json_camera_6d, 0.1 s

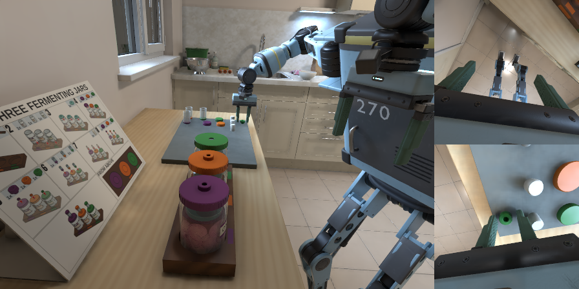R 123 -121 1151, -5 91 40, -100 -6 0, 36. L 259 -5 411, -5 91 41, -37 -40 84, 110. Base. Camera 396, 5 -91 -41
{"right": {"position": [0.123, -0.121, 1.151], "rotation": [-0.021, 0.403, -0.915, -0.998, -0.055, -0.002], "gripper": 0.036}, "left": {"position": [0.259, -0.005, 0.411], "rotation": [-0.927, 0.110, -0.359, -0.372, -0.401, 0.837], "gripper": 0.110}, "base": [0.000, 0.000, 0.000]}

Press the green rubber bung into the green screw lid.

{"right": {"position": [0.123, -0.121, 1.151], "rotation": [-0.021, 0.404, -0.914, -0.998, -0.056, -0.002], "gripper": 0.036}, "left": {"position": [0.259, -0.005, 0.411], "rotation": [-0.927, 0.110, -0.359, -0.372, -0.402, 0.837], "gripper": 0.110}, "base": [0.000, 0.000, 0.000]}
